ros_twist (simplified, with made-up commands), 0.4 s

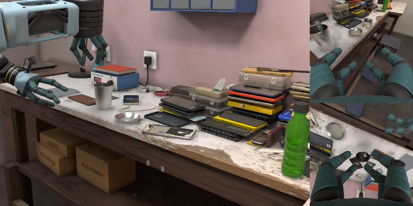R 543 39 905, 20 2 -98, -41 91 -6, 44, tips 19 -30 131, 19 30 131, -19 14 131, -19 -18 131. L 419 72 786, 52 -74 -42, -82 -57 0, 87, tips 19 52 131, 19 -51 131, -19 -18 131, -19 18 131. Camera -100 -897 1070, 68 68 -27, 71 -71 1

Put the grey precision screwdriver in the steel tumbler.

finished: true
